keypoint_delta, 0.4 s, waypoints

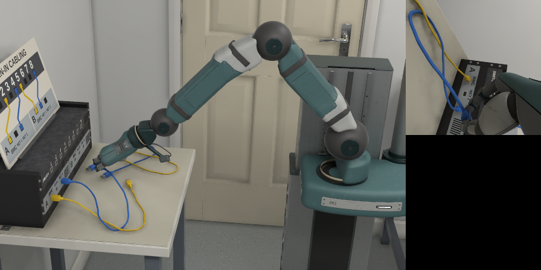R -273 835 1501, -52 66 55, -72 1 -69, 2, tips 14 34 124, 21 57 125, 7 45 63. Base. Camera 949, 1 44 90, 100 -1 0

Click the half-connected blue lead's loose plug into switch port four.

R490497500496499497502499503t506510497i497488495m500500500 B500500500
